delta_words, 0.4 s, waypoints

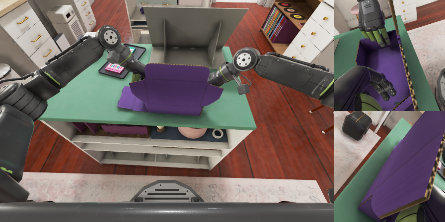R 136 461 370, 1 100 0, -100 1 9, 9, tips 15 34 124, 24 57 126, 6 58 125, -9 41 63, -21 39 58. L -87 428 381, -6 95 -31, -98 -11 -17, 26, tips 15 -26 124, 24 -67 125, 7 -67 125, -10 -41 65, -21 -39 59. Base. Head 0 55. Camera 1228, 0 82 57, 100 0 0

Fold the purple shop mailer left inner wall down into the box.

R down 1 tipaway 0 close 2t500501500i500499500m500499500r500500501l500500500 L up 49 near 1 cw 1t500500500i500500500m500500500r500500501l500500500 B500500500
